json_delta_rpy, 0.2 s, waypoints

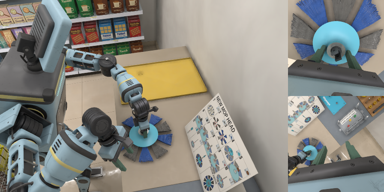R 437 -423 356, 32 -14 -94, -39 -92 0, 60. L 507 -105 58, 1 0 -100, 23 -97 0, 65. Base. Camera 507 -802 1073, 2 69 -73, 100 -8 -5

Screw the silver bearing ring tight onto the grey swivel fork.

{"left": {"rotation": {"roll": 0.0, "pitch": 0.0, "yaw": 1.0}}, "base": {"forward": 0.1, "left": 0.1, "turn_left": 0.0}}
